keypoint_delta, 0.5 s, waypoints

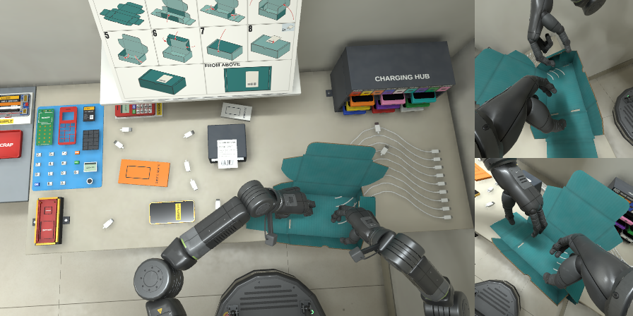R 291 1042 26, -25 95 -20, -21 16 97, 44, tips 15 18 125, 24 76 125, 6 77 125, -10 40 66, -21 39 60. L 162 1072 72, 7 99 -15, -98 4 -18, 62, tips 15 -8 124, 23 -85 125, 6 -86 125, -10 -40 66, -21 -39 59. Base. Camera 1984, 0 98 22, 100 0 0

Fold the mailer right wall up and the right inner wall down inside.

R508519453457490505494497515t500500500i500500500m500500500r500500500l500500500 L541541489481499554475509517t500500500i500500500m500500500r500500500l501500500 B500500500
